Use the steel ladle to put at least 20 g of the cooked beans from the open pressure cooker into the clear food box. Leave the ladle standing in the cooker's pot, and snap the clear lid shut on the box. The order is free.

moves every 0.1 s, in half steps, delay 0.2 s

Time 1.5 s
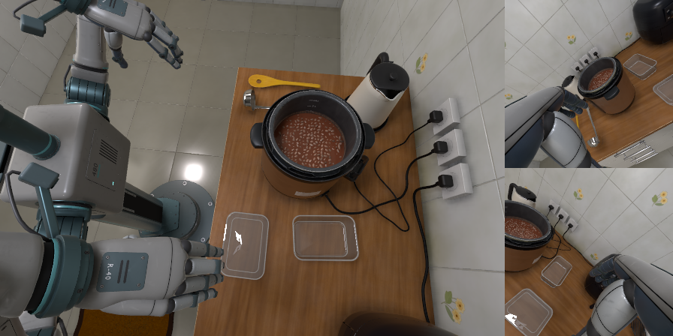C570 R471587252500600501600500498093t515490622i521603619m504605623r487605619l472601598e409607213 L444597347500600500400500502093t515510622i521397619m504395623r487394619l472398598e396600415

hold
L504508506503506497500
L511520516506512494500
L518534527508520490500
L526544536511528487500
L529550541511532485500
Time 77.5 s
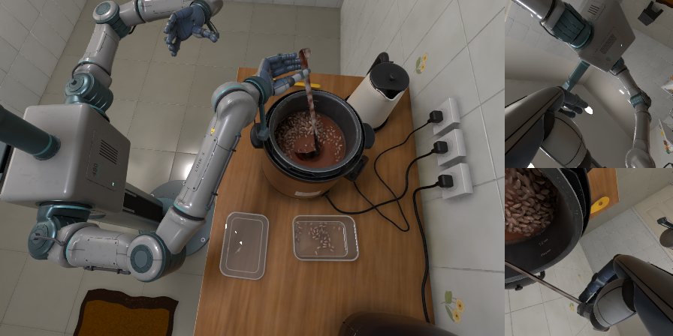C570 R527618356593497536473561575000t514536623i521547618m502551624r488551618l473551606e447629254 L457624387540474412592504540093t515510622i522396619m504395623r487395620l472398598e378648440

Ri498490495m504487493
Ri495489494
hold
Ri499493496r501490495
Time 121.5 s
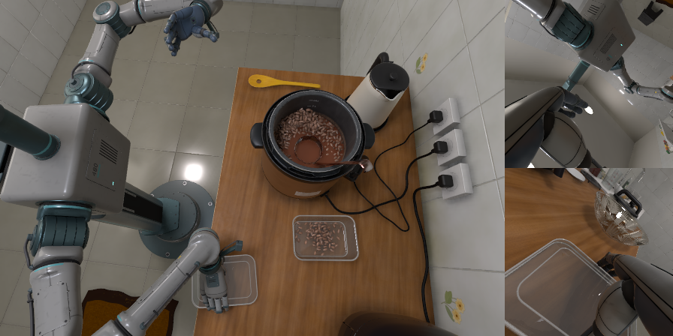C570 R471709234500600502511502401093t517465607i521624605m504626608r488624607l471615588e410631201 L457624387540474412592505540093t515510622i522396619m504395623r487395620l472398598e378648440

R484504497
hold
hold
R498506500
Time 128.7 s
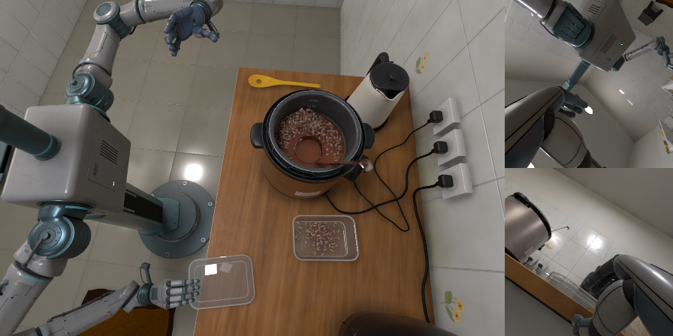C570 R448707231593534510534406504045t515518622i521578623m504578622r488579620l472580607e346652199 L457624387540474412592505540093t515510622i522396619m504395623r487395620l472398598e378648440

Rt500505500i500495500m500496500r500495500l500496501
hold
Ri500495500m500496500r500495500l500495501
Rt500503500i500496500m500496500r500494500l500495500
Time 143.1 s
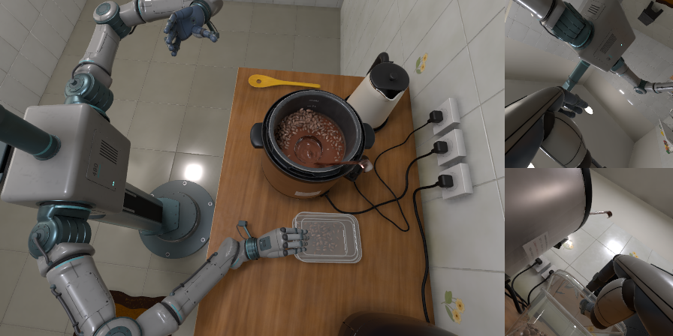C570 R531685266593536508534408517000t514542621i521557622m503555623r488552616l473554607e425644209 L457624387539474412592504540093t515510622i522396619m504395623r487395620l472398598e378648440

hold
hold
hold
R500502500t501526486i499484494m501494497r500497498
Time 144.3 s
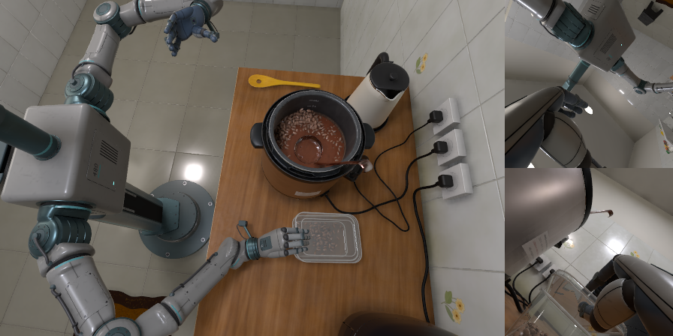C570 R531685266592537508536408517016t515534621i521565623m503564623r489561617l473563608e425644208 L457624387540474412592505540093t515510622i522396619m504395623r487395620l472398598e378648440

R482498499r500502501l500504500
R480500501m501500500r500502501
R480502501
R484504499500500504500r500501500
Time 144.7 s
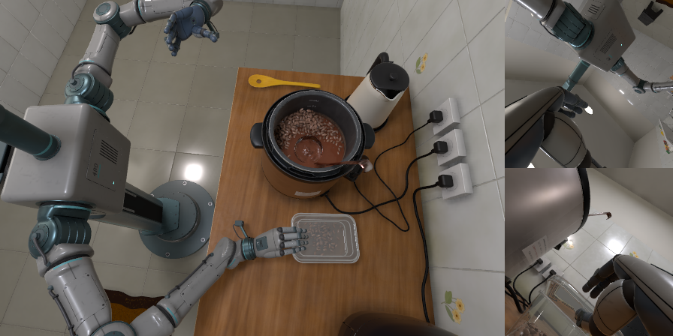C570 R528685266592538508536408517027t514527621i521568623m503568623r488567619l473569608e422644206 L457624387540474412592504540093t515510622i522396619m504395623r487395620l472398598e378648440

R486506499500500506500
R488508499500500504500
R486512501500500504500
R486512501500500506500
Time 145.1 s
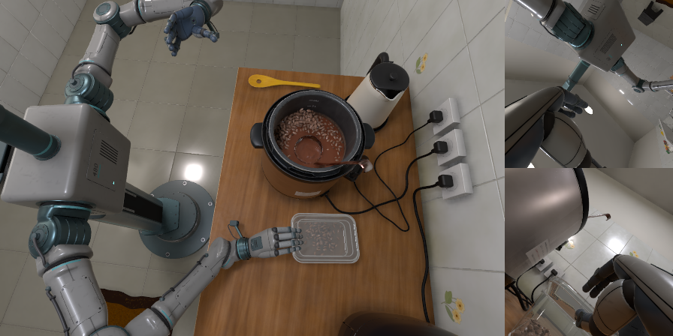C570 R524686266591540508538409517027t514527621i521568623m504568623r488569619l472570608e420644205 L457624387540474412592504540093t515510622i522396619m504395623r487395620l472398598e378648440

R484508501
R478504500
R472502498
R472500500
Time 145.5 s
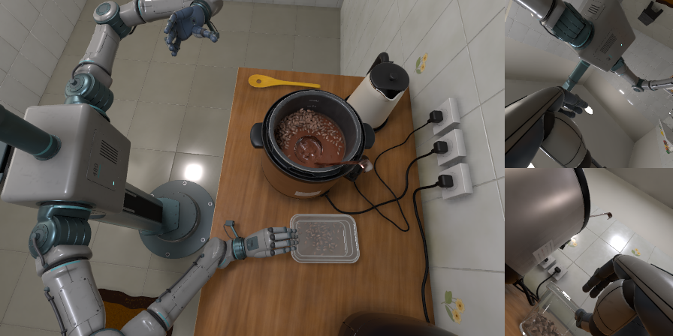C570 R521688266590543508541410517027t514527621i521568623m504568623r488569619l472570608e419644204 L457624387540474412592505540093t515510622i522396619m504395623r487395620l472398598e378648440

R478498502
R488498501
hold
hold
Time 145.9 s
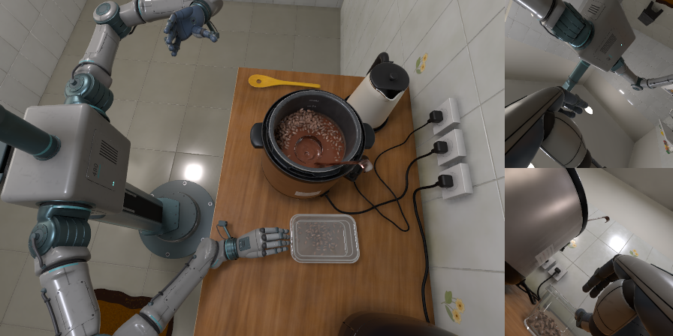C570 R515688266590543508541410517027t514527621i521568623m504568623r488569619l472570608e415645201 L457624387539474412592504540093t515510622i522396619m504395623r487395620l472398598e378648440

R514484497501502508500t501504500i500497500m500496500r500495500
R530464496501504516500
R546454497503506520500i500497500m500496500r500495500
R558458498504508526500t500503500i500496500m500496500r500495500e517468515
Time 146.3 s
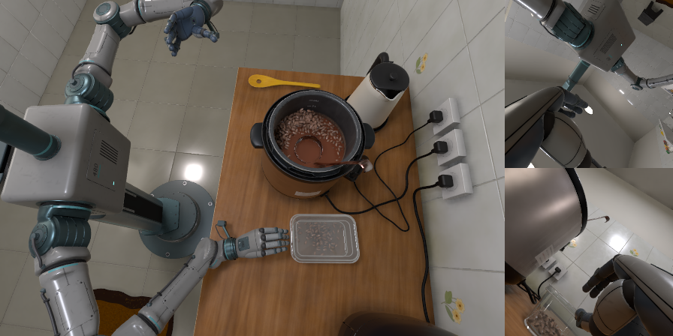C570 R517685265588546507545412516023t515529621i521567623m504567623r488566619l472570608e414642201 L457624387540475412592505540093t515510622i522396619m504395623r487395620l472398598e378648440

R572474499504508530500t500503500m500496500r500495500e532466526
R582492498506508530500i500496499m500496500r500495500
R588502498506510530500t500503500i500495499m500496500r500495500l500505500
R584506498506510530500t500503500m500496500r500495500
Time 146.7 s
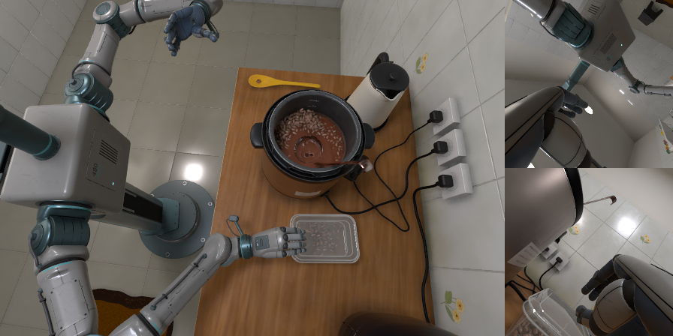C570 R531679265578562505562422511015t515532621i521563623m504562623r488560619l472570608e421635207 L456624387540474412592504540093t515510622i522396619m504395623r487395620l472398598e378648440

R566512499504506522500i500499500m500496500r500495500
R544516501501504512500t500498500m500495500r500495500
R524526498500502506500m500496500
R514530497i500499500m500495500
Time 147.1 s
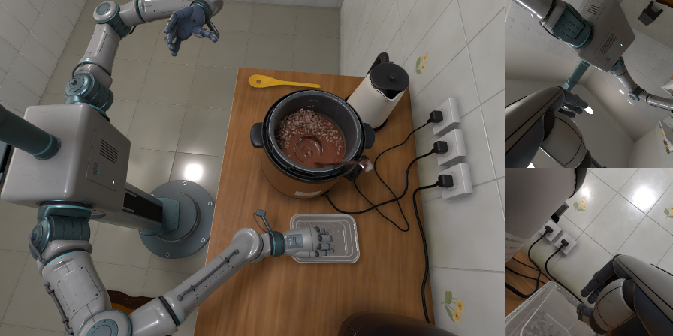C570 R547682265566575504575434505008t515535621i521559622m504557623r488554620l472575608e431630217 L457624387540474412592505540093t515510622i522396619m504395623r487395620l472398598e378648440

R508524499t500503500i500502501m499500500r500502500
R504520502t501516495i500495499m500498498
R502516500t500504500i500496499m500498500r500499500l500495500
R502516500t500502501r500498500
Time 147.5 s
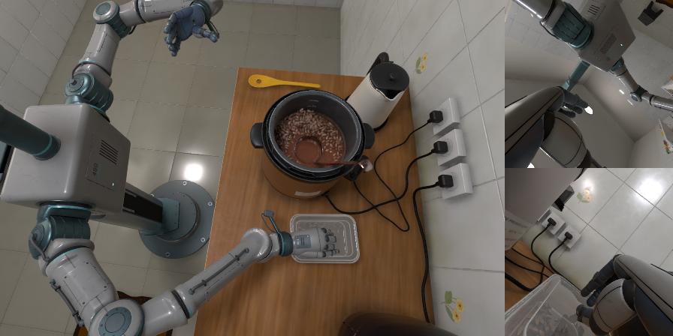C570 R549687265564577503576436504007t515535621i521560622m504553623r488553620l472575608e433632219 L457624387540475412592504540093t515510622i522396619m504395623r487395620l472398598e378648440

R502514500t499497503i500496499m500499501l500495500
R502518500t499498503i500496499l500494500
R504520500t499498502l500494500
R504522500t499498502l500494500
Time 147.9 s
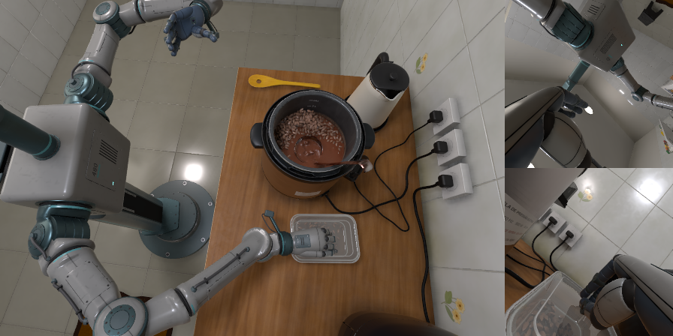C570 R550689265565576503576435504000t516544620i521556621m504551623r488552620l472570608e434633219 L456624387539474412592504540093t515510622i522396619m504395623r487395620l472398598e378648440

Rt501503498i500494498m500496498l500488499
Rt503515491i499486495m501492496l500489499
Rt505526482i498478491m501488494
Rr500496500l501494499
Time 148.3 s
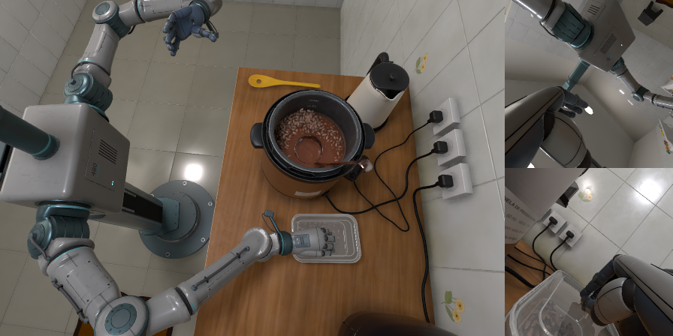C570 R550690265565576503576435504000t515548619i522557622m504552623r488551620l472559607e434634220 L456624387539474412592504540093t515510622i522396619m504395623r487395620l472398598e378648440

Rt504520488i498482493m500490495l501495499
Rt503515492i498487495m500493497
Rt503510495i498490496m501494497
Rt502504498i498493497m501496498
